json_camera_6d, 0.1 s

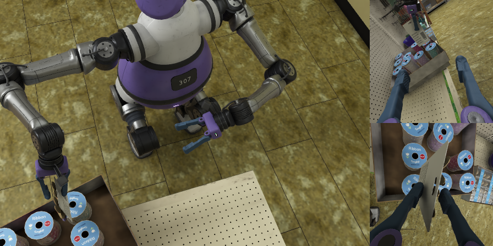R -397 212 1132, -10 82 57, -93 13 -35, 31. L -6 49 1227, -91 40 7, -26 -70 67, 90. Camera 1456, 3 -49 -87
{"right": {"position": [-0.397, 0.212, 1.132], "rotation": [0.362, 0.560, -0.745, -0.927, 0.132, -0.351], "gripper": 0.031}, "left": {"position": [-0.006, 0.049, 1.227], "rotation": [-0.314, -0.591, -0.743, -0.259, -0.699, 0.666], "gripper": 0.090}}

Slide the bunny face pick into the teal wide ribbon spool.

{"right": {"position": [-0.397, 0.211, 1.132], "rotation": [0.356, 0.562, -0.747, -0.931, 0.142, -0.337], "gripper": 0.043}, "left": {"position": [-0.006, 0.049, 1.227], "rotation": [-0.314, -0.591, -0.743, -0.259, -0.699, 0.666], "gripper": 0.090}}
